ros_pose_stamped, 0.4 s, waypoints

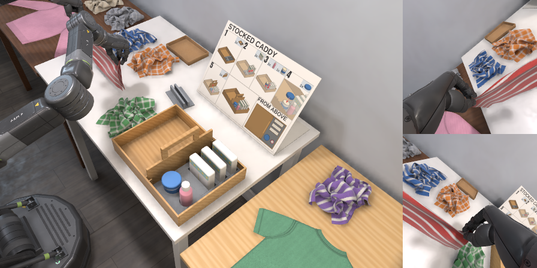R 629 -32 1001, 0 0 -100, 100 1 0, 0, tips 15 38 125, 25 48 125, 6 52 126, -11 43 56, -22 41 51. L 628 307 1000, 0 0 -100, -100 -1 0, 0, tips 14 -38 125, 24 -51 126, 6 -51 126, -10 -43 56, -22 -42 51. Base. Camera 200 -1038 1805, 41 51 -76, 78 -63 1
right_pose: {position: {x: 0.6286, y: -0.0323, z: 1.0010}, orientation: {x: 0.704, y: 0.710, z: -0.001, w: 0.002}}
right_gripper: {position: 0.0000}
right_thumb: {thumb_x: 0.0152, thumb_y: 0.0382, thumb_z: 0.1251}
right_index: {index_x: 0.0251, index_y: 0.0485, index_z: 0.1251}
right_middle: {middle_x: 0.0062, middle_y: 0.0518, middle_z: 0.1262}
right_ring: {ring_x: -0.0105, ring_y: 0.0433, ring_z: 0.0557}
right_little: {little_x: -0.0219, little_y: 0.0414, little_z: 0.0510}
left_pose: {position: {x: 0.6277, y: 0.3065, z: 0.9995}, orientation: {x: 0.710, y: -0.704, z: -0.001, w: 0.002}}
left_gripper: {position: 0.0000}
left_thumb: {thumb_x: 0.0141, thumb_y: -0.0377, thumb_z: 0.1254}
left_index: {index_x: 0.0240, index_y: -0.0506, index_z: 0.1258}
left_middle: {middle_x: 0.0060, middle_y: -0.0512, middle_z: 0.1258}
left_ring: {ring_x: -0.0099, ring_y: -0.0434, ring_z: 0.0558}
left_little: {little_x: -0.0217, little_y: -0.0415, little_z: 0.0512}
base: {forward: 0.0000, left: 0.0000, turn_left: 0.000}

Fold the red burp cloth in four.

right_pose: {position: {x: 0.6301, y: -0.0334, z: 1.0008}, orientation: {x: 0.704, y: 0.710, z: -0.001, w: 0.003}}
right_thumb: {thumb_x: 0.0204, thumb_y: 0.0784, thumb_z: 0.1027}
right_index: {index_x: 0.0169, index_y: 0.0300, index_z: 0.1153}
right_middle: {middle_x: 0.0042, middle_y: 0.0322, middle_z: 0.1136}
right_ring: {ring_x: -0.0108, ring_y: 0.0437, ring_z: 0.0553}
right_little: {little_x: -0.0214, little_y: 0.0414, little_z: 0.0511}
left_pose: {position: {x: 0.6291, y: 0.3068, z: 0.9998}, orientation: {x: 0.710, y: -0.704, z: -0.001, w: 0.001}}
left_thumb: {thumb_x: 0.0207, thumb_y: -0.0796, thumb_z: 0.1035}
left_index: {index_x: 0.0176, index_y: -0.0299, index_z: 0.1158}
left_middle: {middle_x: 0.0044, middle_y: -0.0327, middle_z: 0.1141}
left_ring: {ring_x: -0.0100, ring_y: -0.0437, ring_z: 0.0555}
left_little: {little_x: -0.0214, little_y: -0.0415, little_z: 0.0512}
